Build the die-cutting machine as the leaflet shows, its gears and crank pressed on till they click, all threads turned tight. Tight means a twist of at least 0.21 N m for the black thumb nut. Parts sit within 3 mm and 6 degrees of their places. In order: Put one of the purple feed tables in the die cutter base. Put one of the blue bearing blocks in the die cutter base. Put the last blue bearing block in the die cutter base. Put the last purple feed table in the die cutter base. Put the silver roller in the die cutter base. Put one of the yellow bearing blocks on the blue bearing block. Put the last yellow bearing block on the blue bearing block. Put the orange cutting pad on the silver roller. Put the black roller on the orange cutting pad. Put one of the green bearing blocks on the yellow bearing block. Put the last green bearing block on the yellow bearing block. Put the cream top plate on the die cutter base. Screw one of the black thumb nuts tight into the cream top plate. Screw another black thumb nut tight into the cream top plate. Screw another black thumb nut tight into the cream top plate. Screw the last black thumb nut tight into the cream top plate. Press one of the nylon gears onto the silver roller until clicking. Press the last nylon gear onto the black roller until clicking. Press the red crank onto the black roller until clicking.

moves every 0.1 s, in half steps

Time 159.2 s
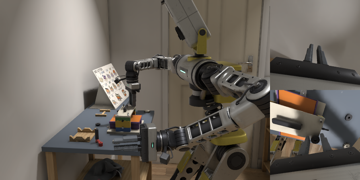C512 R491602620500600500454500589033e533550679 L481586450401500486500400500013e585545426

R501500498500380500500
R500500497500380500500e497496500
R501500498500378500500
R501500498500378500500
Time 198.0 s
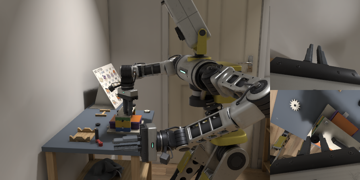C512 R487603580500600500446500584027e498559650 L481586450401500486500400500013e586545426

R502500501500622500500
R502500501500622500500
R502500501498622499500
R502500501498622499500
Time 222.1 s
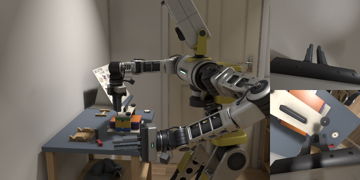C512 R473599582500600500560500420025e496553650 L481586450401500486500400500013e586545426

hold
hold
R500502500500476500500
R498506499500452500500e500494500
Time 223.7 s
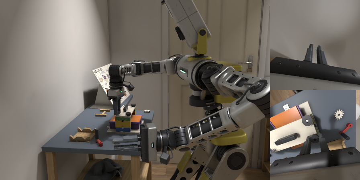C512 R473603582500600500463500407025e497555650 L481586450401500486500400500013e586545426

R500504500500624500500e498500496
R500504500500624500500
R500504500500624500500
R498504499500622500500
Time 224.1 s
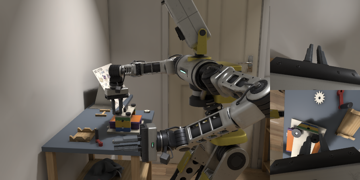C512 R473603582500600500404500471025e497556649 L481586450401500486500400500013e586545426

R498504499500622500500
R498504499500624500500
R497504500500624500500
R497504500500624500500
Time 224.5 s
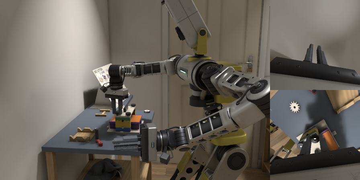C512 R473603582500600500412500547025e497558649 L482586450401500486500400500013e586545426

R497504500500624500500
R497504500500624500500e502502504
R497504500500624500500
R497504500500624500500
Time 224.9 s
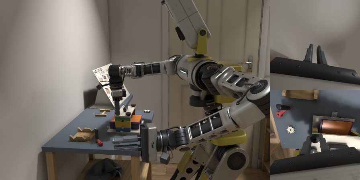C512 R473603582500600500493500600025e497558649 L482586450401500486500400500013e586545426

R499504502500624500500
R499504502500624500500
R499504502500624500500
R499504502499624502500
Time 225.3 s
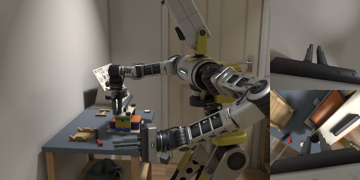C512 R473603582501600500574500568025e497560649 L481586450401500486500400500013e586545426

R499504502499624502500
R499504502500616500500
R499504502500574500500
hold
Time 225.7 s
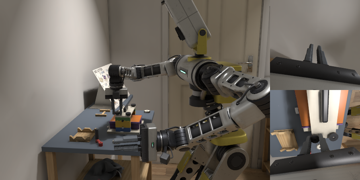C512 R473603582500600500600500499025e497562648 L482586450401500486500400500013e586545426

R499504502500506500500
hold
hold
R499504502500450500510
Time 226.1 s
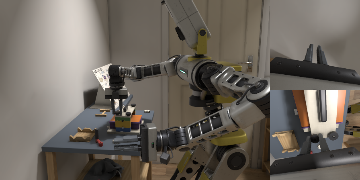C512 R473603582500600500600500496025e497562648 L482586450401500486500400500013e586545426

R499504502500400500508e499486504
R499502502499380502500
R500498500499380502500
R501500498500380500500
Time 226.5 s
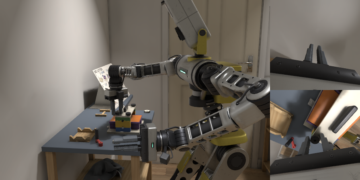C512 R473603582500600500572500569033e497560649 L481586450401500486500400500013e586545426

R498500499500378500500
R498498499500378500500
R500498500500378500500
R501500498500378500500
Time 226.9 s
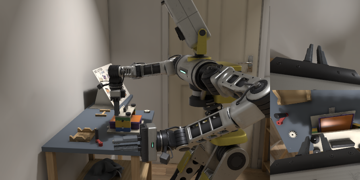C512 R473603582501600500503500600033e497559649 L481586450401500486500400500013e586545426

R500502500500380500500
R500500500500380500500
R500500500500378500500
R500500500500378500500
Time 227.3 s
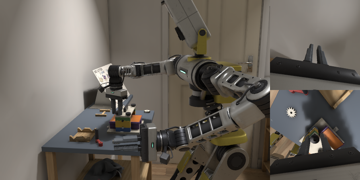C512 R473603582500600501417500556033e496558649 L481586450401500486500400500013e586545426

R500500500500380500500
R500498500500380500500
R500500500500378500500e500490503
R500500500500378500500
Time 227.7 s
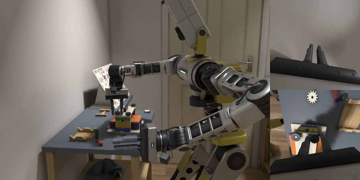C512 R473603582500600501405500470033e496556649 L481586450401500486500400500013e586545426

R500500500500378500500
R502500501500378500500
R502500501500380500500
R500500500500380500500
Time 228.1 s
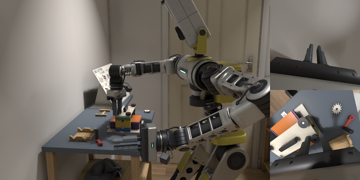C512 R473603582499600500464500407033e497555650 L481586450401500486500400500013e585545426

R500500500500378500500
R500500500500378500500
R500500500500380500500
R500500500500380500500
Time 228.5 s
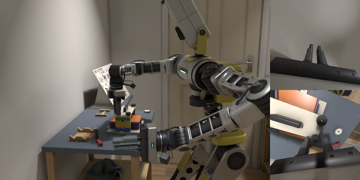C512 R473603582499600499540500408033e497555650 L481586450401500486500400500013e586545426

R499500502500386500500
R499500502502428501500
R500498500502474501500
hold
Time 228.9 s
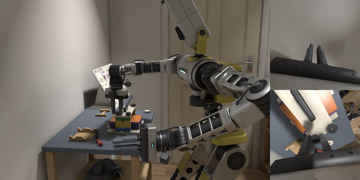C512 R473603582499600500587500452033e497554650 L481586450401500486500400500013e586545426

hold
R500500500500550500467e498494499
R500502500500600500500
R500502500500620500500
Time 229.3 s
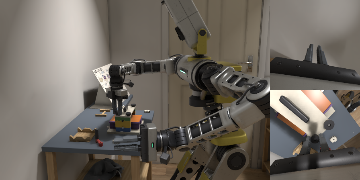C512 R473603582499600500565500424026e497554650 L481586450401500486500400500013e586545426

R500502500500620500500
R500502500500622500500
R498502499500622500500
R498502499500622500500
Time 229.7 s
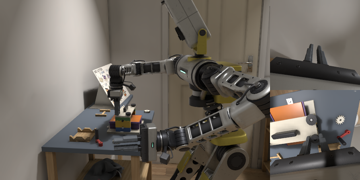C512 R473603582500600501482500402026e496555650 L481586450401500486500400500013e586545426

R497502500500622500500
R497502500500622500500
R497502500500622500500e500500500
R499502502500622500500
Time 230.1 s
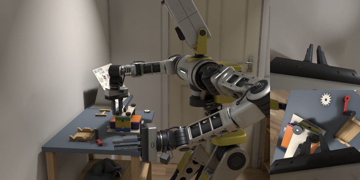C512 R473603582500600501412500453026e496556649 L482586450401500486500400500013e586545426

R499502502500622500500
R499502502500622500500
R499502502500622500500
R499502502500622500500
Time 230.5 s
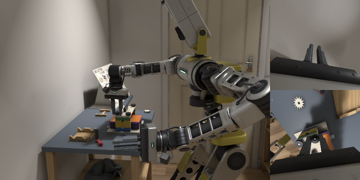C512 R473603582500600500408500539026e497557649 L481586450401500486500400500013e586545426

R499502502500622500500
R499502502500620500500
R499502502500620500500
R499502502500622500500e500498500
